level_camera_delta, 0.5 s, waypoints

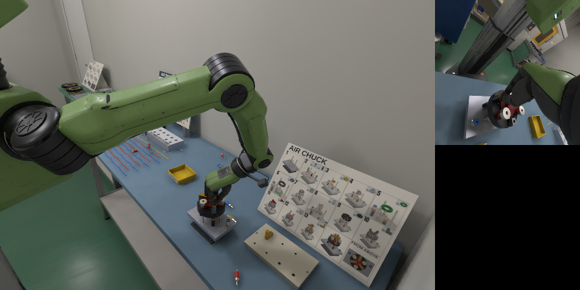R 3 517 589, -14 97 18, -98 -11 -19, 0, tips 14 41 124, 17 52 126, 7 44 66, -10 41 59. Base. Camera 678, 1 47 89, 100 -3 0

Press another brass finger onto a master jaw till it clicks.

R500501500500500499500t508544473i510458469m500500499r500501500 B500500500
